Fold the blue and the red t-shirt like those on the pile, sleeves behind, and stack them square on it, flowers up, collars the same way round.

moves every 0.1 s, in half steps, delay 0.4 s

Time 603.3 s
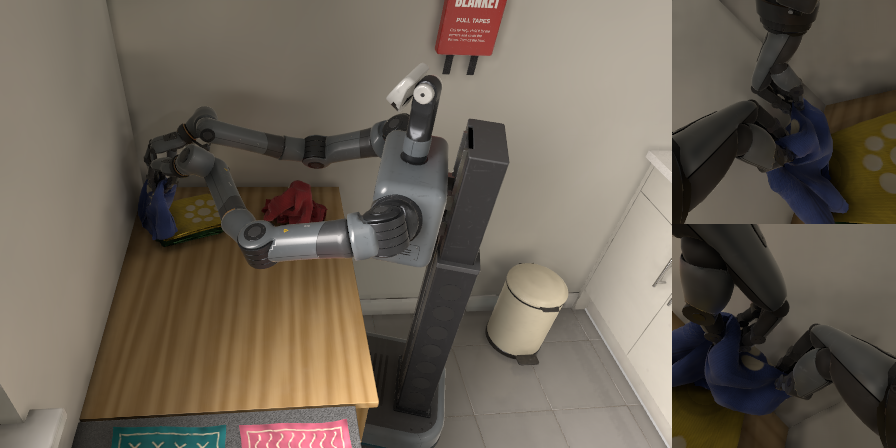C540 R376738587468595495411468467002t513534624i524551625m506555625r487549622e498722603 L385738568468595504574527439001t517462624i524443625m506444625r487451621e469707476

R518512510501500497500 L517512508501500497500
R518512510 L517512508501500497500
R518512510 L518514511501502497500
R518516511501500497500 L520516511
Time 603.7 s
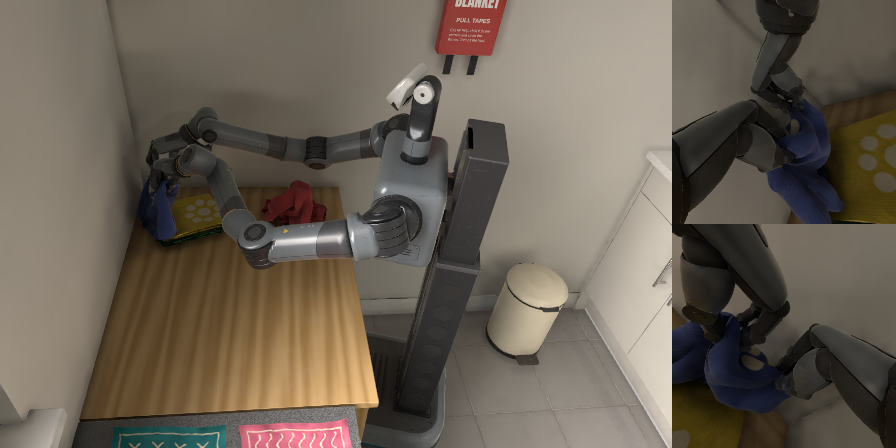C540 R377739588468595496411468467002t513534624i524551625m506555625r487549622e499724604 L387739569469595504575526439001t517462624i524443625m506444625r487451621e469708476

R518516510 L519516509501500497500
R519514507501500497500 L518514510
R518514510501500497500 L518514510501500497500
R518516510501500497500 L518516510501502497500
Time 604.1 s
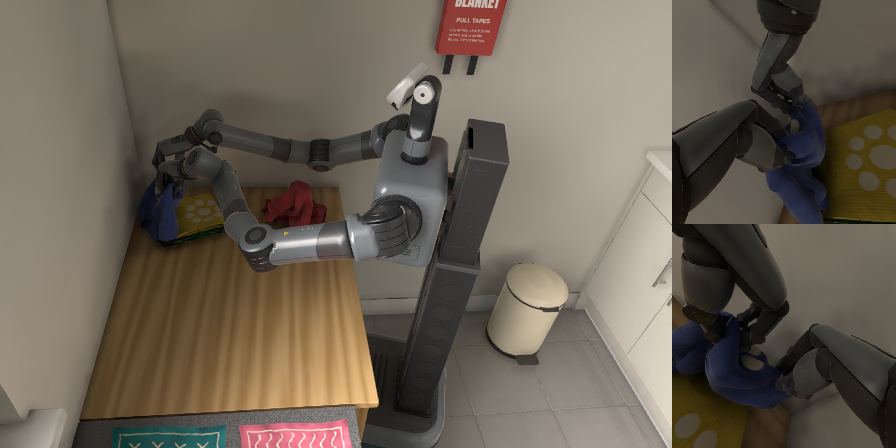C540 R381742590469595496411470467002t513534624i524551625m506555625r487549622e503727606 L391742571471596505575526439001t517462624i524443625m506444625r487451621e470710476

R518516510502500495500 L517518508501502497500
R515518509 L515516509500500496500
R515518509501500497500 L515516509500500496500
R517518508500500496500 L516518506501500497500
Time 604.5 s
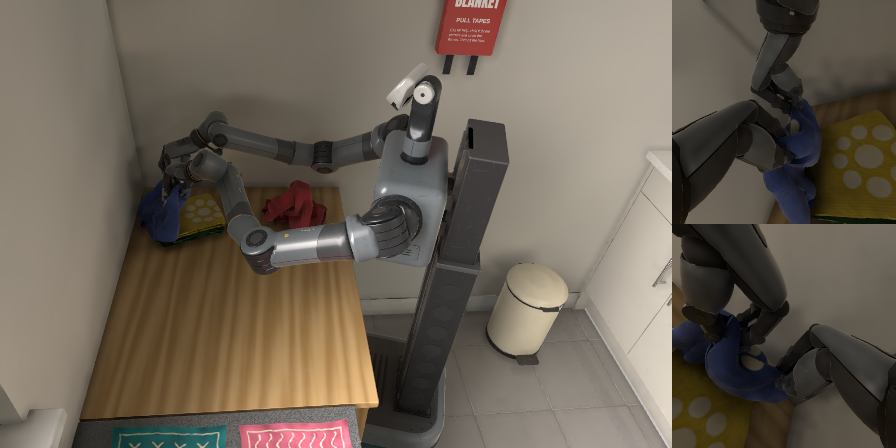C540 R385746593471596497410472467002t513534624i524551625m506555625r487549622e506730608 L395746573473596505575525439001t517462624i524443625m506444625r487451621e470712477

R517518508 L517518508501500497500
R514516507501500497500 L515518509503500497500
R512516508501502497500 L514518507502500495500
R511514506501502497500 L511516506
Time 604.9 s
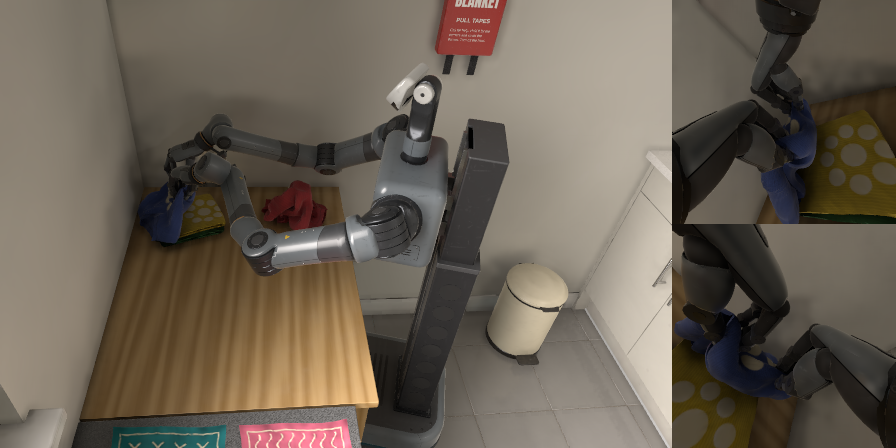C540 R388750595474596498409475467002t513534624i524551625m506555625r487549622e508732609 L398750575475597506576523439002t517462624i524443625m506444625r487451621e471714477

R509512505501500497500 L509510505
R506508504 L505508502
hold
hold
